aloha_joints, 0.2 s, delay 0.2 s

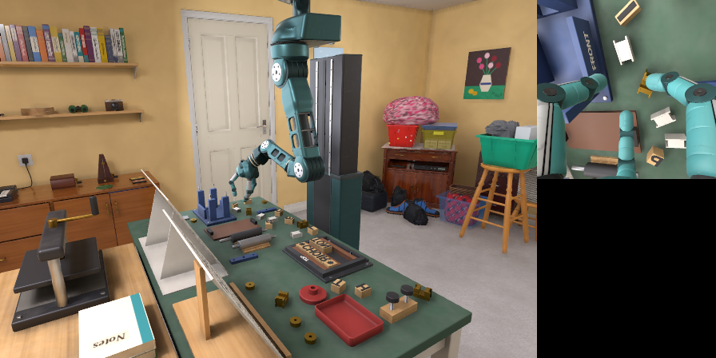R joints 86 -25 130 41 -67 126, 186 -232 89, 18 -18 -97, -78 58 -26, 52, tips 0 -34 153, 30 17 152, -30 17 153. Torso joints 792. Base. Camera 695 1041 526, -43 -86 -26, -89 45 -3
[1.508, -0.436, 2.260, 0.716, -1.172, 2.208, 0.35, 0.000, -0.034, 0.153, 0.030, 0.017, 0.152, -0.030, 0.017, 0.153, 0.792, 0.000, 0.000, 0.000]

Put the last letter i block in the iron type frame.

[1.466, -0.329, 2.017, 0.696, -0.711, 2.368, 0.35, 0.000, -0.034, 0.153, 0.030, 0.017, 0.153, -0.030, 0.018, 0.152, 0.792, 0.000, 0.000, 0.000]
